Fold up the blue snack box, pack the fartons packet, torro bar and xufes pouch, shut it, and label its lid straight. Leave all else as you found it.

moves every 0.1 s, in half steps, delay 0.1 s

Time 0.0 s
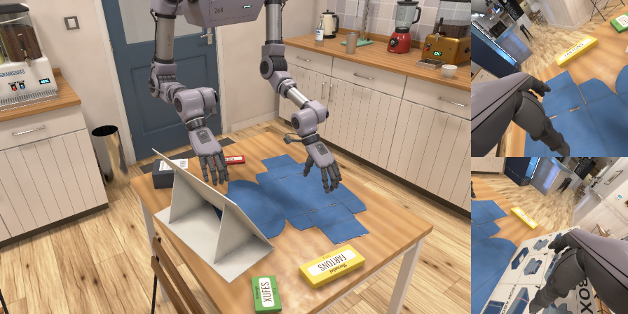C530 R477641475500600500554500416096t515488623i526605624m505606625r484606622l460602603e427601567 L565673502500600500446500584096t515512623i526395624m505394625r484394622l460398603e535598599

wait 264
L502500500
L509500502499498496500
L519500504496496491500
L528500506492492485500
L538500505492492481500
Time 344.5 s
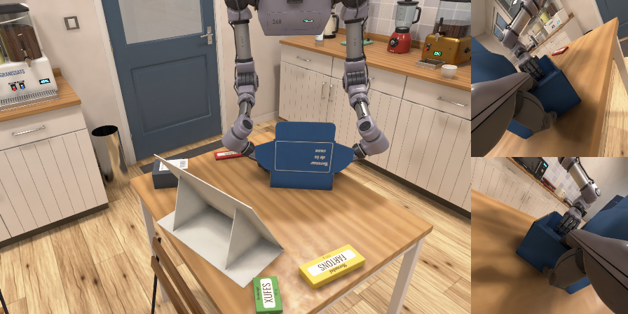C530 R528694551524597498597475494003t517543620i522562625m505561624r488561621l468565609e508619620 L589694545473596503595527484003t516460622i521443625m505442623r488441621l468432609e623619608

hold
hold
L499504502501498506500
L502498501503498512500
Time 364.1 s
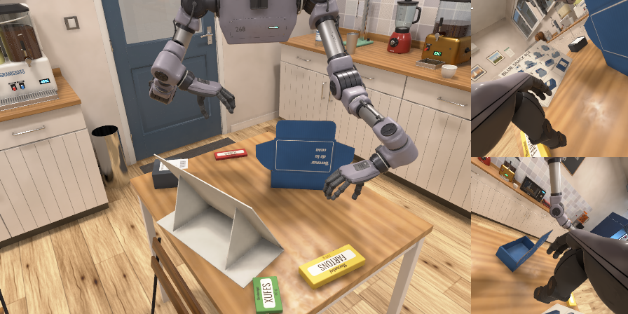C530 R478609515526597503596474511070t515505624i524589625m505589625r485589622l463588609e423610577 L575663468473596499596527503080t515501624i525406625m505406625r485405622l462407608e592599540

B548442535
B548443536
B549442536
B548444534
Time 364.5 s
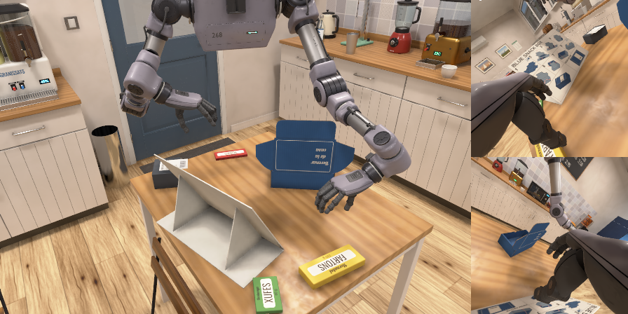C530 R465609490525597505594474520070t515505624i524589625m505589625r485589622l463588609e403610547 L565663454474596496596527512080t515501624i525406625m505406625r485405622l462407608e575599527

B546446533
B543449532
B540452530
B537455527
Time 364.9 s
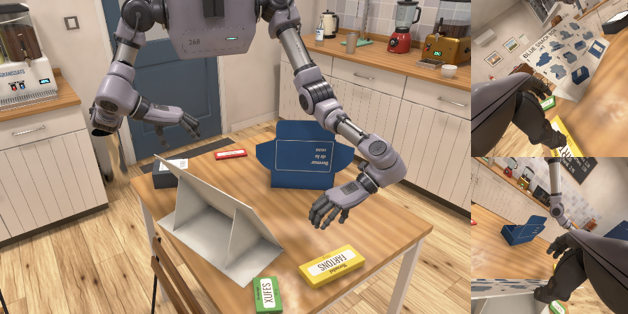C530 R454609466524597508592474529070t515505624i524589625m505589625r485589622l463588609e388610516 L558663439474596494594527521080t515501624i525406625m505406625r485405622l462407608e560599512

B535458525
B530464522
B526469519
B521474516
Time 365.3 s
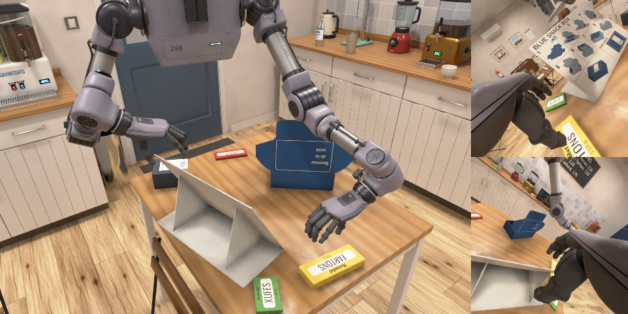C530 R448609447524597509590474536070t515505624i524589625m505589625r485589622l463588609e378610491 L553663427475596492592527528080t515501624i525406625m505406625r485405622l462407608e550599500

B516479512
B511486509
B506493505
hold
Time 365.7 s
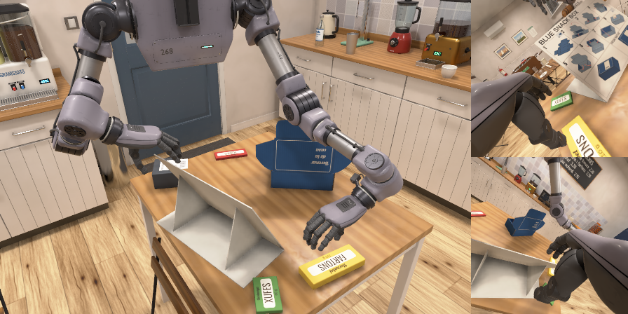C530 R445609439524597510589474539070t515505624i524589625m505589625r485589622l463588609e373610478 L551663422475596491591527531080t515501624i525406625m505406625r485405622l462407608e545599494

hold
hold
hold
hold
L501506496502484500500t500503500i500497500m500497500r500498500l500498499
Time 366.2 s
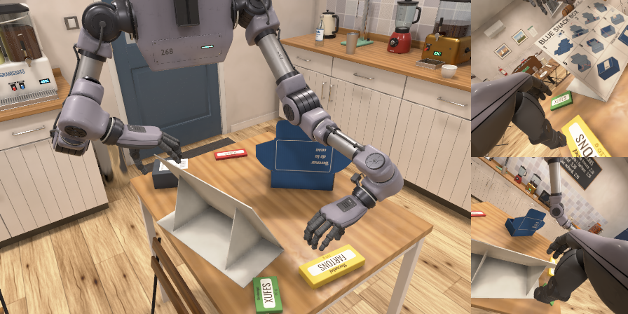C530 R446609439524597510589474539070t515505624i524589625m505589625r485589622l463588609e373610478 L552663422475596491591527531080t515501624i525406625m505406625r485405622l462407608e545599494

L504510491506468499500t500506500i501494500m500494500r499494500l499495498
L504514491507460496500t500508500i501492500m500491500r499492500l499493497
L504514489505460497500t500506500
L504514489505460497500
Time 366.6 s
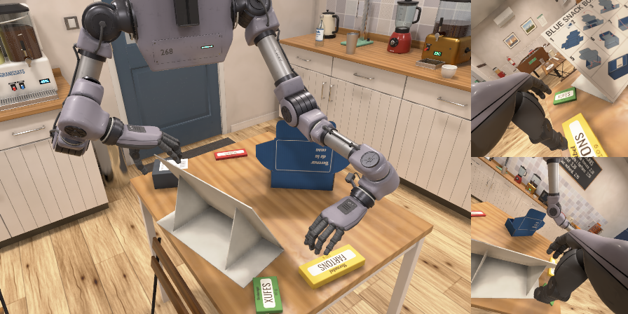C530 R446609439524597510589474539070t515505624i524589625m505589625r485589622l463588609e373610478 L552665421478597491585524548091t515506624i525400625m505400626r484400622l461403606e544602499

L504514489506460499500
L503514487505460497500
L503514487505462497500
L504514489505462497500
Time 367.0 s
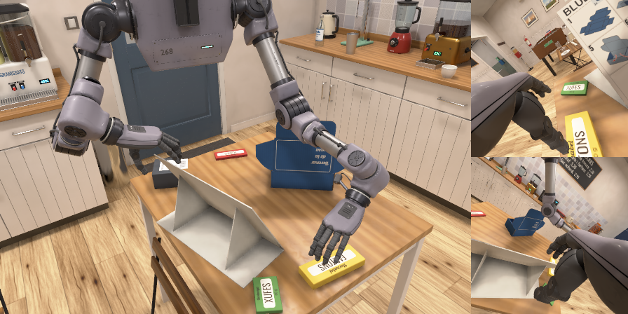C530 R446609439524597510589474539070t515505624i524589625m505589625r485589622l463588609e373610477 L553668418482598489568520571096t515509624i526397625m505396625r484397622l461400604e540607505

L505514488505462497500
L504514489505462497500
L504512489505462497500
L504512491507460496500
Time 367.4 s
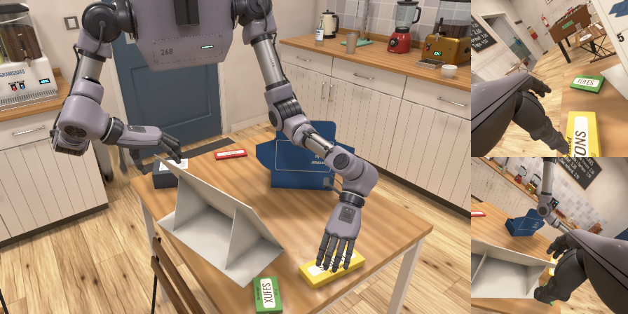C530 R446609439524597510589474539070t515505624i524589625m505589625r485589622l463588609e373610477 L554671416487599489547516587096t515509624i526397625m505396625r484397622l461400604e535611509

L503512493507462496500
L503512493505462497500
L503512493505460497500
L505510495507460496500
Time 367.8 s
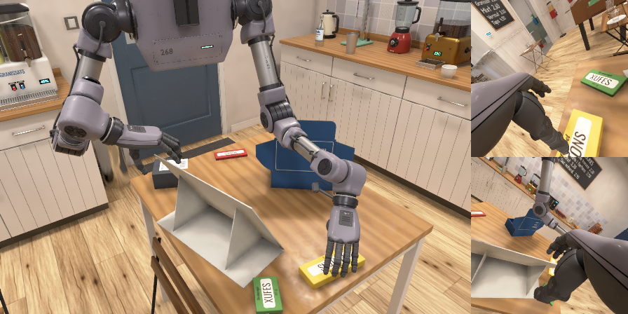C530 R446609439524597510589474539070t515505624i524589625m505589625r485589622l463588609e373610477 L555673414491599491521510597096t515509624i526397625m505396625r484397622l461400604e528613510

L503510497507462496500
L504510499507462496500
L505512503507460494500
L510516516507462494500
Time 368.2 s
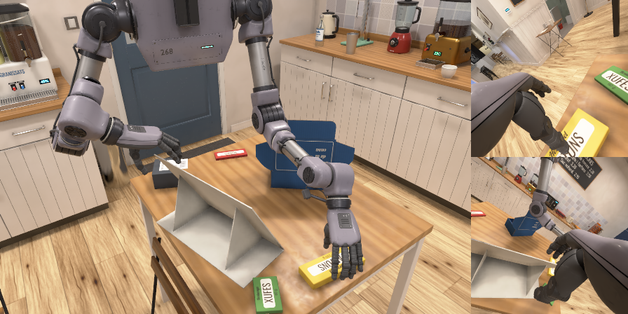C530 R446609439524597510589474539070t515505624i524589625m505589625r485589622l463588609e373610477 L556675414495600494493505600096t515509624i526397625m505396625r484397622l461400604e521614510

L517522535507462496500
L522522559507462496500
L522516569505464497500
L513508548503476497500
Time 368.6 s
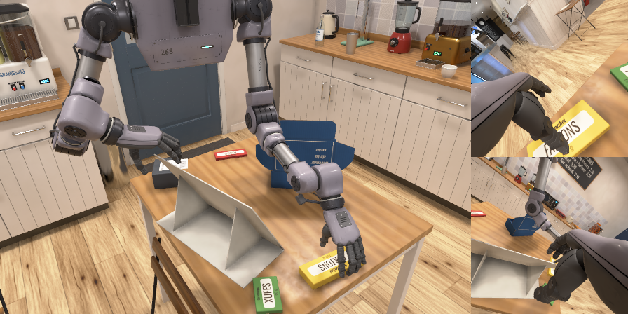C530 R446609439524597510589474539070t515505624i524589625m505589625r485589622l463588609e373610477 L560679420499600498466501594096t515509624i526397625m505396625r484397622l461400604e516616514

L507504519
L502500500
hold
hold
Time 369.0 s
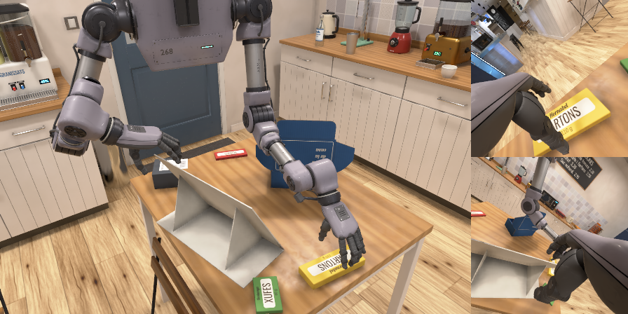C530 R446609438524597510589474539070t515505624i524589625m505589625r485589622l463588609e373610477 L562680426500600500456500590096t515509624i526397625m505396625r484397622l461400604e514617519

hold
L500500500
L500500502
hold
hold
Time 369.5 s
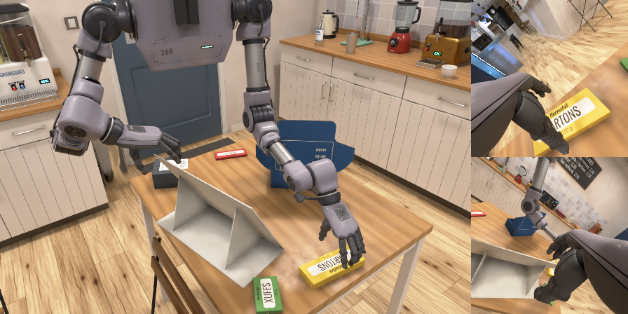C530 R446609439524597510589474539070t515505624i524589625m505589625r485589622l463588609e373610477 L562680427500600500456500590096t515509624i526397625m505396625r484397622l461400604e514617519

hold
L500530500
L498560500
L499576502
L499570502
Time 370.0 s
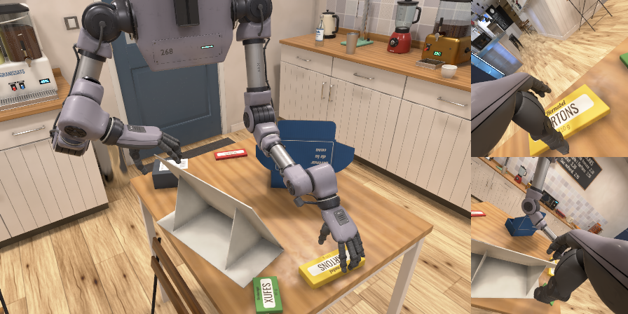C530 R446609439524597510589474539070t515505624i524589625m505589625r485589622l463588609e373610478 L562686427500600500456500590096t515509624i526397625m505396625r484397622l461400604e515617518

L500544502
hold
hold
Lt500497501i500501500m500501500l500501501
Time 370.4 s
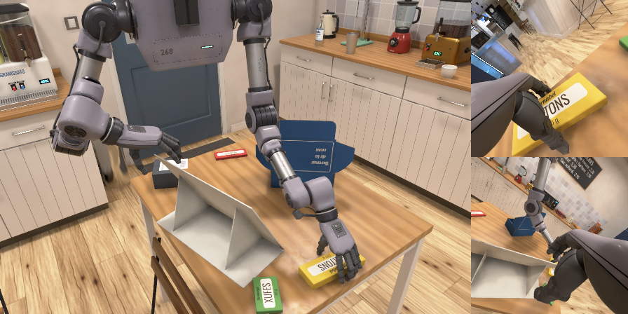C530 R446609439524597510589474539070t515505624i524589625m505589625r485589622l463588609e373610478 L562695427500600500456500590096t515509624i526397625m505396625r484397622l461400604e516616515

Lt500494501i500504500m500505500r500504500l501504502
Li500504500
Li500505500m500505500
Lt500498499i500505500m500505500r500504500l501503501
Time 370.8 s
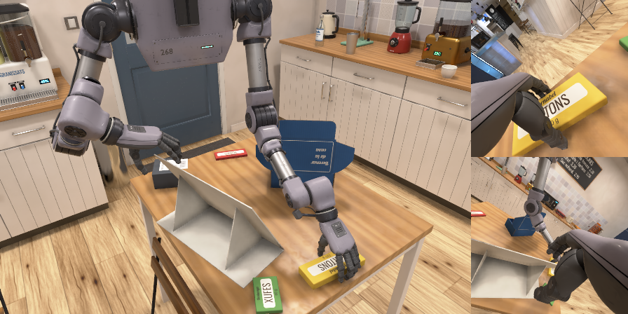C530 R446609439524597510589474539070t515505624i524589625m505589625r485589622l463588609e373610477 L562695427500600500456500590087t515504625i525402626m505401625r485401622l462404606e516616515

Lt500498499m500505500l501503501
Lt500497500i500504500m500505500r500504500
Lt500495500i500504500m500505500r500504500l500502501
Lt500494500i500504500m500505500l501504502
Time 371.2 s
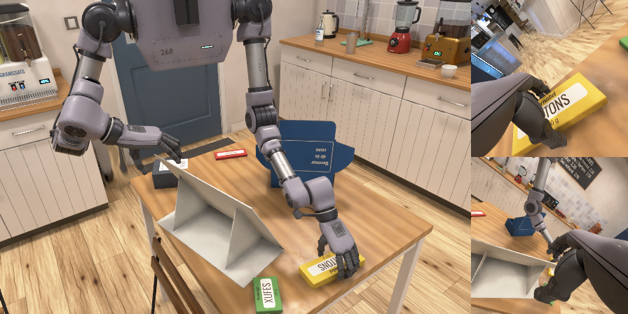C530 R446609439524597510589474539070t515505624i524589625m505589625r485589622l463588609e373610477 L561695427500600500456500590079t515501624i525407626m505407625r485404622l462407607e516616515

Lt500496500i500504500m500505500r500504500l502507502
Lt500496500i500504500m500505500r500504500
Lt500496500i500504500m500505500r500504500l501503501
Lt499500500i500504500m500499500r500504500
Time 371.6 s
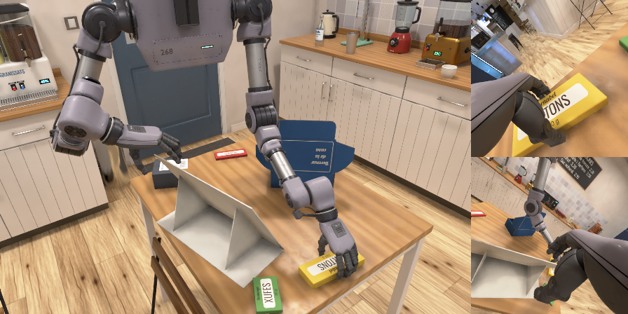C530 R446609439524597510589474539070t515505624i524589625m505589625r485589622l463588609e373610477 L561695427500600500456500590070t515496624i524412626m505412625r485409622l464413609e516616515

Lt500496500i500501500m500501500r500506500
Lt500489500i500504500m500503499r501506500l500499500
Lt501482499i500507500m500505499r500502500
Lt501481499i499508500
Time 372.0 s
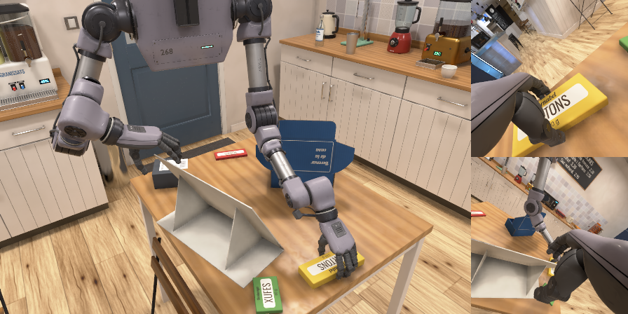C530 R446609439524597510589474539070t515505624i524589625m505589625r485589622l463588609e373610477 L561695427500600500456500590068t515496624i524412625m505412625r486413622l463412610e516616515

Lt501481499i499510500m500506500
Lm500507500
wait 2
L499468486
L497438472
L494428448
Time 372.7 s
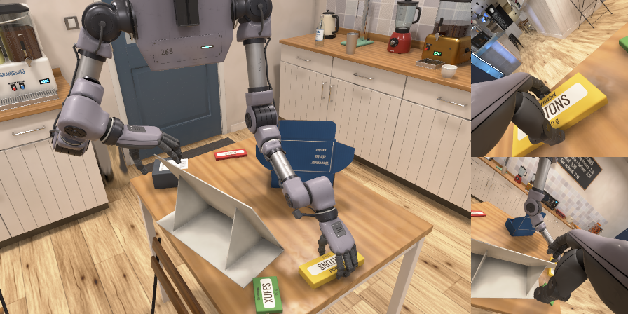C530 R446609439524597510589474539070t515505624i524589625m505589625r485589622l463588609e373610477 L561694427500600500456500590066t515494624i524413625m505413625r486412622l463412609e516616515

L492442432
L489448420
L491454420
L491454418
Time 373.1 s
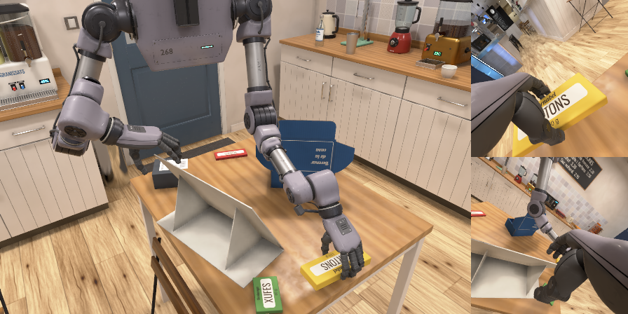C530 R446609439524597510589474539070t515505624i524589625m505589625r485589622l463588609e373610478 L560681414500600500456500590066t515494624i524413625m505413626r486412622l463412609e515613506

L490458424
L494470450
L498490482
hold
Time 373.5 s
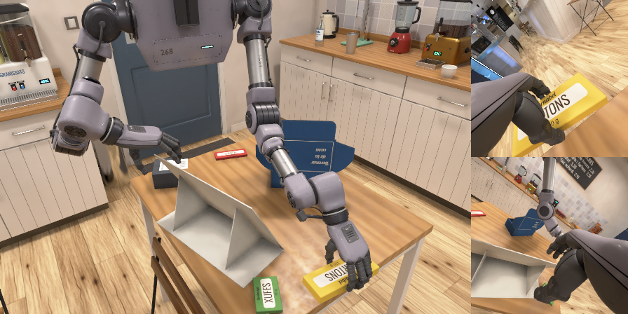C530 R446609438524597510589474539070t515505624i524589625m505589625r485589622l463588609e373610478 L558673399500600500456500590066t515494624i524413625m505413626r486412622l463412609e516607493

hold
B499500501
B496500510
B491498526
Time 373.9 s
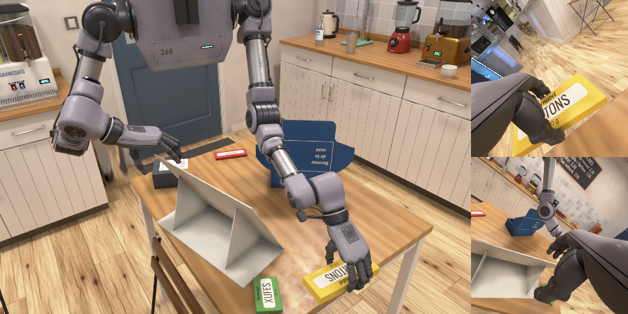C530 R446609439524597510589474539070t515505624i524589625m505589625r485589622l463588609e373610478 L558673399500600500456500590066t515494624i524413625m505413626r486412622l463412609e516606493

B485496544
B481495558
B478495564
B477494566
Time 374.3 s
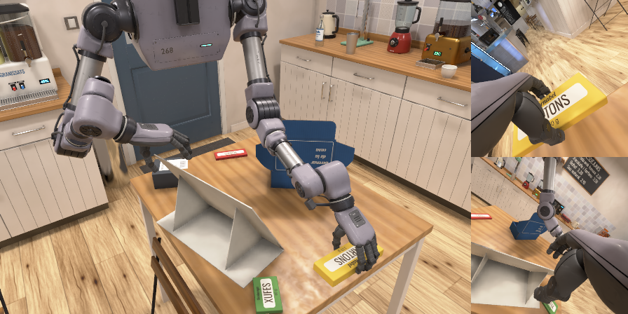C530 R453609443522597513584474548070t515505624i524589625m505589625r485589622l463588609e376610473 L569673416500600500446500584066t515494624i524413625m505413626r486412622l463412609e517606505

B479495561
B484496548
B490498531
hold
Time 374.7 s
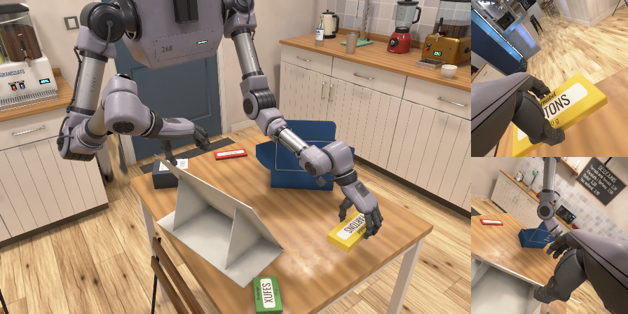C530 R463610451520597517574474562070t515505624i524589625m505589625r485589622l463588609e382610468 L582673445500600500433500574066t515494624i524413625m505413626r486412622l463412609e515606523

hold
hold
hold
hold
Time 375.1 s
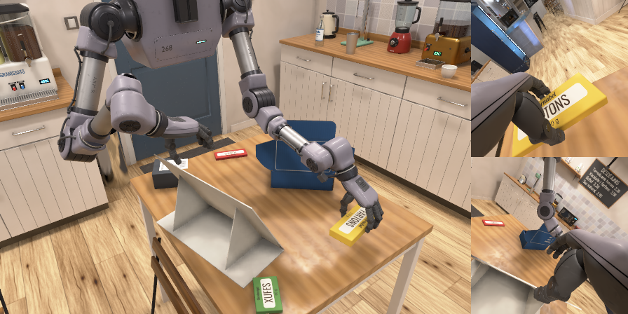C530 R464609452519597517573474563070t515505624i524589625m505589625r485589622l463588609e383610467 L583673448500600500431500572066t515494624i524413625m505413626r486412622l463412609e515606525

L541480501
L583460503
L610450521
L601458544
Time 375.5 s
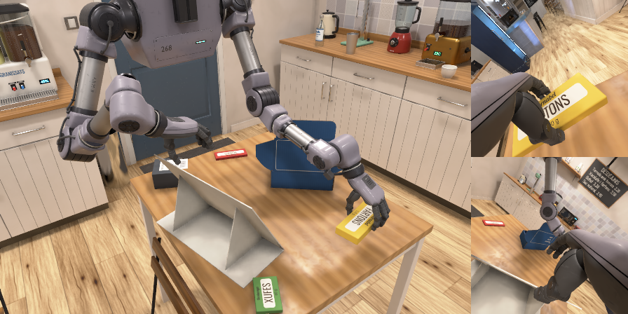C530 R464609452519597517573474563070t515505624i524589625m505589625r485589622l463588609e383610467 L591669448500600500431500572066t515494624i524413625m505413626r486412622l463412609e520604524

L588466561
L588466568
L576474579500504500500
L563482592500508500500
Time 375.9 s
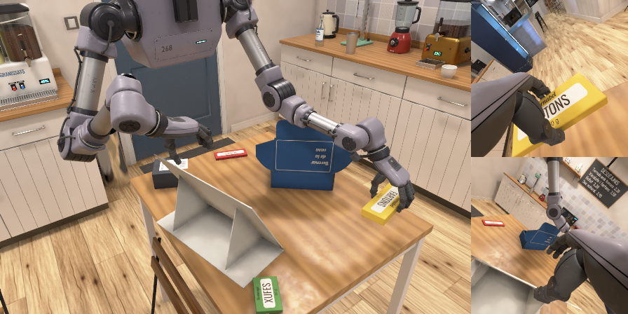C530 R464609452520597517573474563070t515505624i524589625m505589625r485589622l463588609e383610467 L610662459500600500431500572066t515494624i524413625m505413626r486412622l463412609e533601529

L546494606500512500500
L536498609500514500500
L532502612500514500500
L532500612500514500500
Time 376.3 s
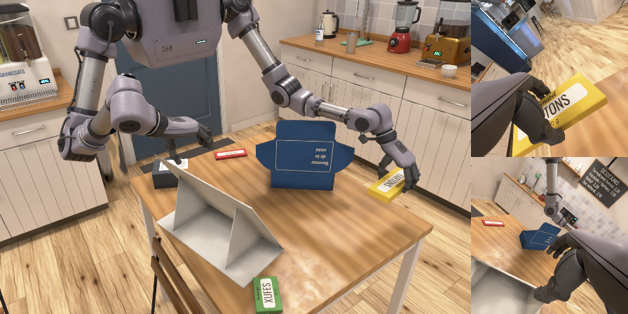C530 R464609452520597517573474563070t515505624i524589625m505589625r485589622l463588609e383610467 L621660480500600500437500578066t515494624i524413625m505413626r486412622l463412609e541604546

L532500610500514500500
L532500612500514500500
L533502613500514502500
L533500613500516502500
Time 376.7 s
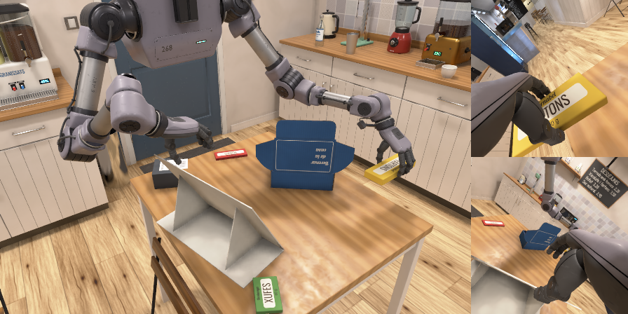C530 R464609452520597517573474563070t515505624i524589625m505589625r485589622l463588609e383610467 L627660502501600500445501584066t515494624i524413625m505413626r486412622l463412609e547604566

L529500612500514500500
L516500611500510500500
L489500609500498500500
L461496604500484500500
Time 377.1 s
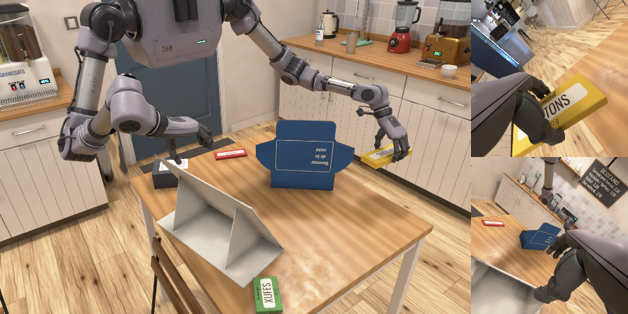C530 R464609452520597517573474563070t515505624i524589625m505589625r485589622l463588609e383610467 L632660526501600500454500589066t515494624i524413625m505413626r486412622l463412609e552597586

L437498597500476502500
L427502583499480502500
L414506553498502500500
L401514523500526500500
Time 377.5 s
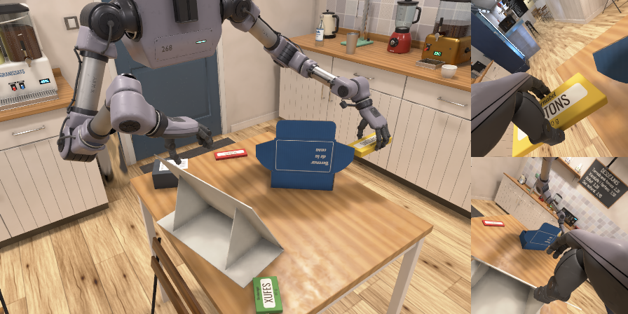C530 R464609452520597517573474563070t515505624i524589625m505589625r485589622l463588609e383610467 L622660546501600500443500582066t515494624i524413625m505413626r486412622l463412609e547586613

L392518503500538502500
L388520496500542502500
L388520496500542502500
L390522495500540502500
